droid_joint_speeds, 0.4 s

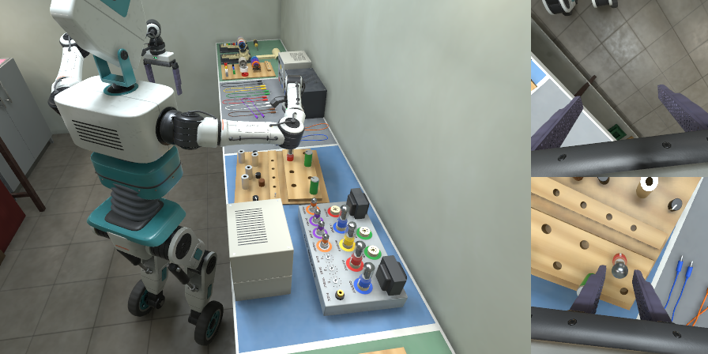R joints 70 58 -64 81 78 -97 71, 510 -412 131, 0 0 -100, 78 63 0, 45. L joints 113 36 -98 92 -71 95 -125, 479 177 283, 0 0 -100, 0 100 0, 128. Torso joints 363. Base. Camera -626 -763 916, 71 29 -64, 38 -93 -1

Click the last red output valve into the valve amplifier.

[-0.24, -0.04, -0.04, -0.06, -0.09, 0.28, -0.02, 0.64, 0.00, 0.00, 0.00, 0.00, 0.00, 0.00, 0.00, 0.00, 0.000, 0.000, 0.000, 0.000]
